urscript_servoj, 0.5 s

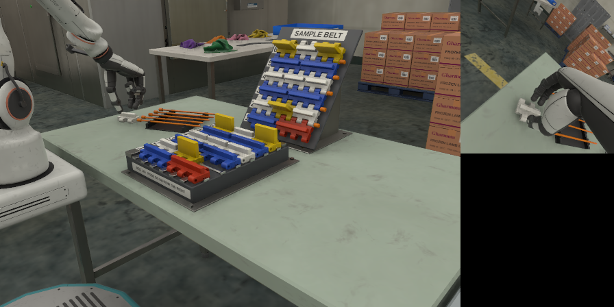R joints -30 -3 133 -45 22 48, 500 224 56, 0 -1 -100, 98 18 0, 36, tips 21 38 176, 34 95 178, 8 95 178, -14 57 94, -30 56 84. Torso joints 406. Base. Camera -164 -1003 402, 64 68 -37, 72 -69 -3
servoj([-0.5237, -0.0491, 2.3185, -0.7886, 0.3849, 0.8453])
rq_move(189)
set_thumb([0.021, 0.038, 0.176])
set_index([0.034, 0.095, 0.178])
set_middle([0.008, 0.095, 0.178])
set_ring([-0.014, 0.057, 0.094])
set_little([-0.030, 0.056, 0.084])
set_torso([0.406])
set_base([0.000, 0.000, 0.0000])

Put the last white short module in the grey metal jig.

servoj([-0.5149, -0.0483, 2.3200, -0.7817, 0.3762, 0.8378])
set_base([0.000, 0.000, -0.0001])
